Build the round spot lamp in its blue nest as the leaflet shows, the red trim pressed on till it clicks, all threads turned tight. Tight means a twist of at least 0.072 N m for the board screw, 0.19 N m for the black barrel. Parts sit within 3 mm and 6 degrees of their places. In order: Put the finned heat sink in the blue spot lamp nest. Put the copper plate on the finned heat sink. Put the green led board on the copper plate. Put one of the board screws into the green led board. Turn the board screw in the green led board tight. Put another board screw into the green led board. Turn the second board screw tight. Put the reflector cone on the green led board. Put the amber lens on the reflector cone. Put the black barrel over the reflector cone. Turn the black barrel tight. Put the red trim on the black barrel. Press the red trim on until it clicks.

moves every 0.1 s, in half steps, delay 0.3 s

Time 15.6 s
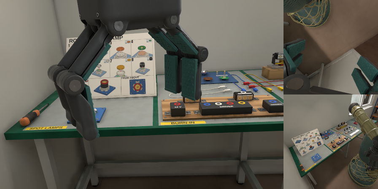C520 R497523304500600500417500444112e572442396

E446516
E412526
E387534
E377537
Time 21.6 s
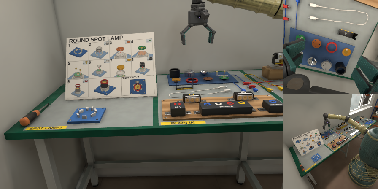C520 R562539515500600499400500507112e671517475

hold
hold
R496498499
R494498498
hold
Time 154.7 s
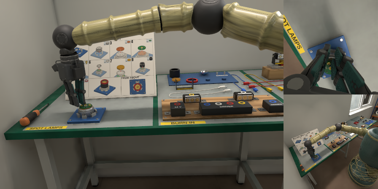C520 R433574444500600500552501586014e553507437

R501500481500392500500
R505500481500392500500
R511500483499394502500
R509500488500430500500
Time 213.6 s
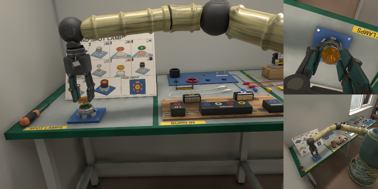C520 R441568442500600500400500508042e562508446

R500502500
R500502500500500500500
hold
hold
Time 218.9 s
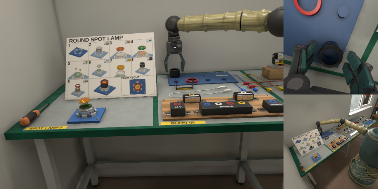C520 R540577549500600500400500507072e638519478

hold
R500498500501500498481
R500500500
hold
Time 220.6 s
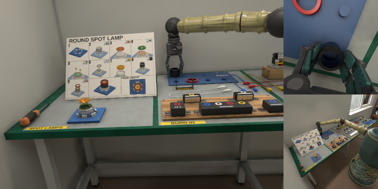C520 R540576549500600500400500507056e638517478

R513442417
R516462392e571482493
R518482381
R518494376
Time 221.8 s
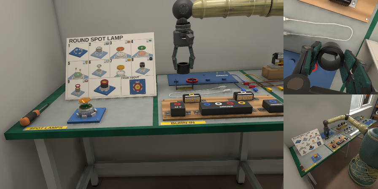C520 R539558488500600501400500507056e657504474

R390500436
R387500444
R385500449e390498485
R382500455e388502480
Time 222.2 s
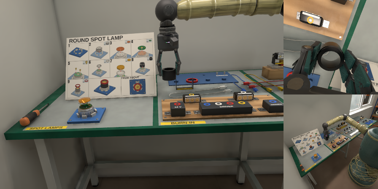C520 R515558469501600500400501507056e635500473

R381500458e384500473
R379498458e383502466
R379498458
R380500460
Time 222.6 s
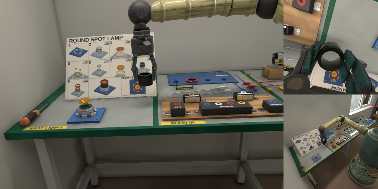C520 R489558458501600500400501507056e609500468

R384500462
R390500464
R403502467
R416506472
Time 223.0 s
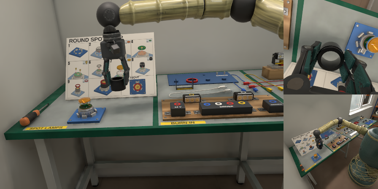C520 R466558450501600500400501507056e583501458

R437510480
R454512486
R474508494
hold
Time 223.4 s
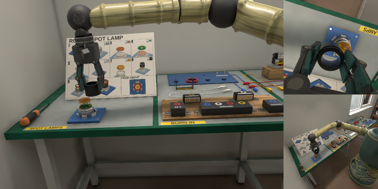C520 R446559443501600500400501507056e565504447

hold
hold
R500502500500502500500
R500504500
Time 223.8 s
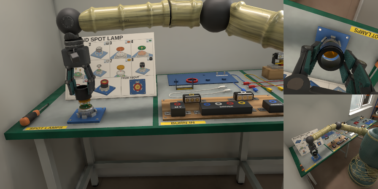C520 R441561442500600500400500507056e562505445

R500508500
R500512500
R500516500
R500518500
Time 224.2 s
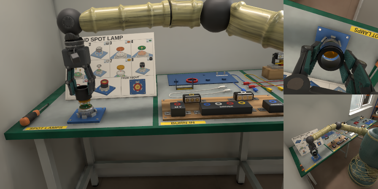C520 R441561442500600500400500507056e562506445

R500518500
R500518500
R500518500
R501518498
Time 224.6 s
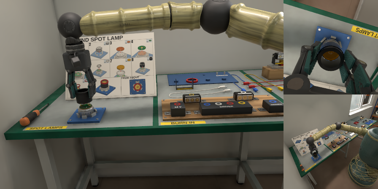C520 R441565442500600500400500508056e562508446

R501516498
R500514500
R500510500
hold
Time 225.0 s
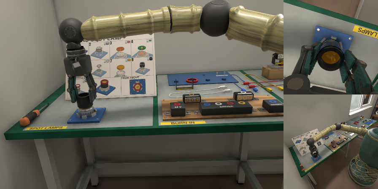C520 R441569442500600500400500508056e562509447

R501502498
hold
hold
R500502500500542500500e498480493
R500502500500584500500
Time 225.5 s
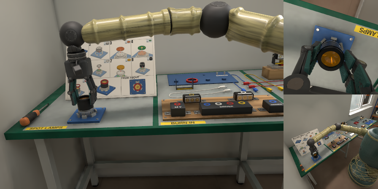C520 R441571442500600500400500508056e562510447

R501502498500600500500
R500502500500600500500
R500502500500602500500
R500502500501604498500
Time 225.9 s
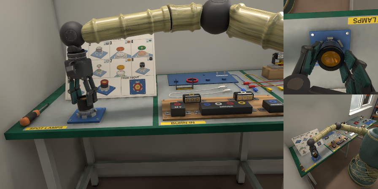C520 R441571442500600500416500555056e562506445

R500502500501604498500
R498502499500604500500
R500502500500604500500
R500502500500606500500
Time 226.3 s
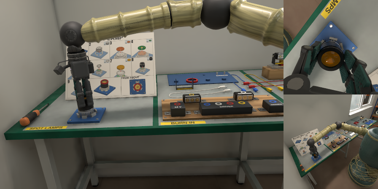C520 R441571442500600500480500598056e562502443

R500502500500606500500e496472483
R499502497498604499500
R499502497500604500500
R500500500500604500500
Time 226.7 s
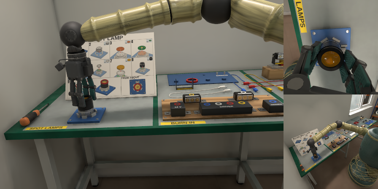C520 R441571442500600500557500582056e561497441

R500500500500606500500
R500500500501606498500
R498500499501604498500
R498500499500604500500e489470472
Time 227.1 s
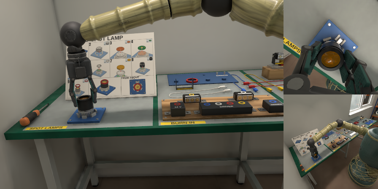C520 R441571442500600500599500516056e560491437

R500500500500606500500
R500500500500608500500
R498500499499598497510
R498500499499524497508e498506499
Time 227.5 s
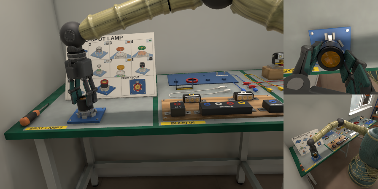C520 R441571442499600500574500432056e559485432

R501500498500440500500
R502502501500400500500
R502500501502394501500
R498500499502394501500
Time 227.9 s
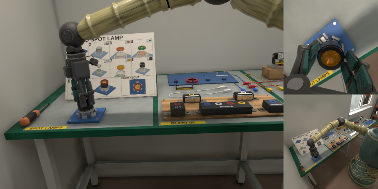C520 R441572442500600500568500427064e558485431

R500500500500394500500
R502500501500396500500
R500500500500396500500
R499500497500396500500
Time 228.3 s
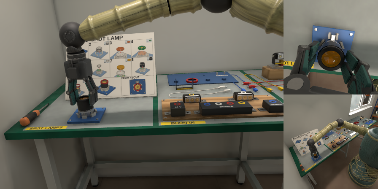C520 R441571442500600500600500499064e560491437

R500500500500396500500
R502500501500396500500
R500500500498396499500
R498500499500396500500
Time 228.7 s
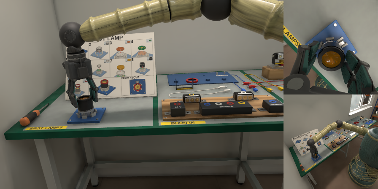C520 R441571442500600500571500571064e561497441

R498502499499396502500
R503500499500394500500e503516510
R502500501500394500500
R499500497500396500500
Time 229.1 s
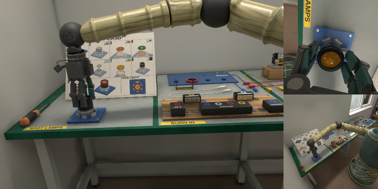C520 R441571442500600500499500600064e562503444

R500502500500398500500
R500500500500398500500
R500500500500400500500
R500500500500400500500
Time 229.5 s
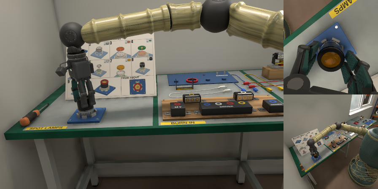C520 R441572442500600500427500569064e562507445

R501500498500400500500
R500500500500400500500
R500500500500402500500
R500500500500400500500
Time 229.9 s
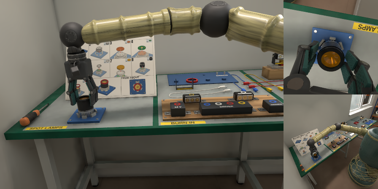C520 R441571442500600500400500498064e562511447

R501500498500400500500
R501500498500400500500
R500500500500400500500
R500500500500404500500e499520504
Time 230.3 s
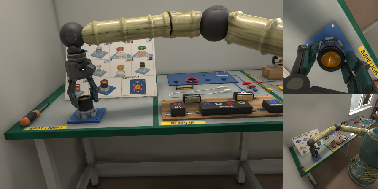C520 R441571442500600500429500430064e562514448

R500500500500438500500
hold
hold
R501498498500500500500
